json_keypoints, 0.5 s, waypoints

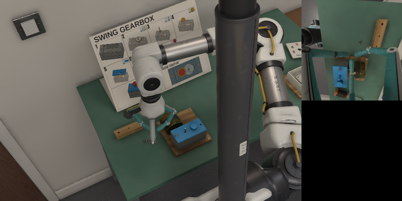R 435 -5 60, -5 3 -100, 89 -45 -5, 17, tips 0 -15 168, 13 7 168, -13 7 168. Base. Camera -141 218 1055, 57 -22 -79, -44 -89 -7
{"arm": {"points": [441.1, -8.6, 180.0, 419.0, 2.9, 61.1, 451.8, -13.8, 59.2], "thumb": [0.0, -15.4, 167.7], "index": [12.7, 7.3, 167.5], "middle": [-12.6, 7.3, 167.6]}, "base": [0.0, 0.0, 0.000]}

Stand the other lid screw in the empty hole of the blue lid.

{"arm": {"points": [450.9, 11.9, 170.3, 427.8, -1.5, 51.8, 460.1, 17.2, 49.3], "thumb": [0.0, -15.2, 167.6], "index": [12.4, 7.1, 167.4], "middle": [-12.7, 7.3, 167.5]}, "base": [0.0, -0.1, 0.000]}
